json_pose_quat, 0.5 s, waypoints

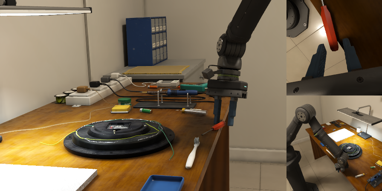R 551 0 14, -11 23 -97, 90 43 0, 34. Camera -368 753 326, 87 -46 -19, -48 -88 -5
{"arm": {"position": [0.551, 0.000, 0.014], "rotation": [0.111, -0.530, -0.838, -0.068], "gripper": 0.034}}

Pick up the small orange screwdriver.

{"arm": {"gripper": 0.026}}
